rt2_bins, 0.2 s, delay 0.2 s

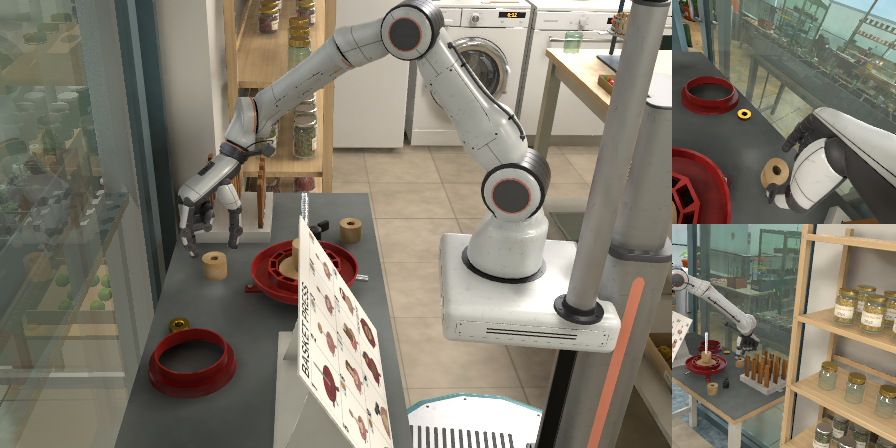R 677 -21 75, -13 20 -97, 84 55 0, 42, tips 21 23 176, 22 110 178, 9 62 105, -14 57 94, -30 55 85. Base. Camera 306 1253 870, 7 -87 -49, -100 -10 2

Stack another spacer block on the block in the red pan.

0 128 128 117 128 128 128 177 128 128 128 128 128 128 128 128 128 128 128 128 128 128 128 128 128 128
